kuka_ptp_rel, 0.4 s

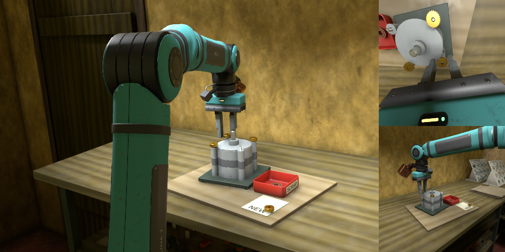R joints -14 12 88 0 79 11, 760 180 126, 0 0 -100, -6 100 0, 30. Camera -375 -445 509, 80 54 -26, 54 -84 -7

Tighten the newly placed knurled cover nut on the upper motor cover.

PTP_REL {A1 0.11, A2 0.02, A3 0.01, A4 0.28, A5 -0.13, A6 -47.89}
